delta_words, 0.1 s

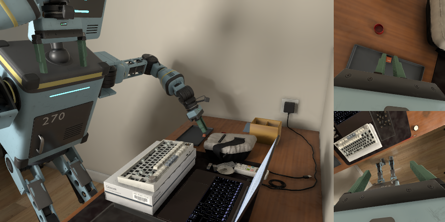R -281 103 737, 1 100 0, -61 0 -79, 110. L 181 527 1292, 47 87 -18, -36 0 -93, 19. Base. Camera 1319, -1 31 95, 100 2 0

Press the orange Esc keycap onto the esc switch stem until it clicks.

L down 3 near 1 tipaway 0 B500500500
